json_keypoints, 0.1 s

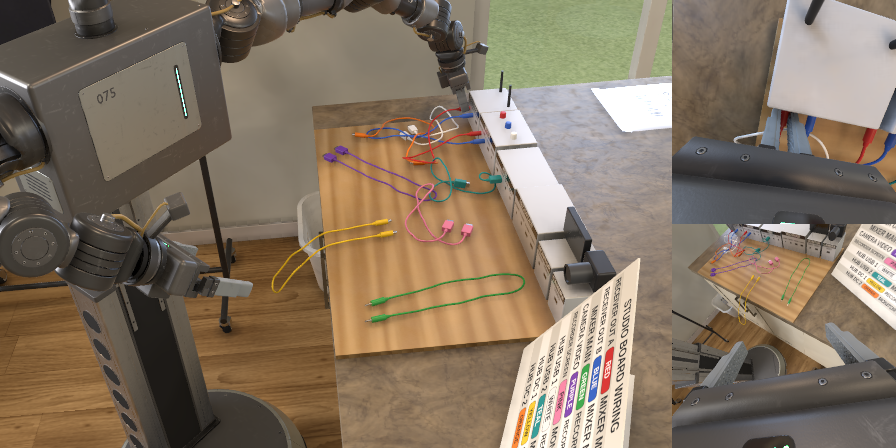R 433 -143 358, 4 75 -66, 100 -6 0, 110. L 215 908 67, 20 19 -96, 69 -73 0, 11. Base. Camera 1078 -603 1028, -52 59 -62, 77 63 -6
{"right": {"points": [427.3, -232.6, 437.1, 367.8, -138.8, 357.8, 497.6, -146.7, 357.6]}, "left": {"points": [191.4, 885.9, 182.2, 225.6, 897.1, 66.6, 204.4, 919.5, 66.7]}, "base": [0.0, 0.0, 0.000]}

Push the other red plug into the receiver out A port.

{"right": {"points": [427.0, -233.1, 437.0, 367.5, -139.3, 357.7, 497.3, -147.2, 357.6]}, "left": {"points": [190.8, 885.3, 182.9, 230.1, 891.1, 67.3, 198.7, 924.4, 67.4]}}
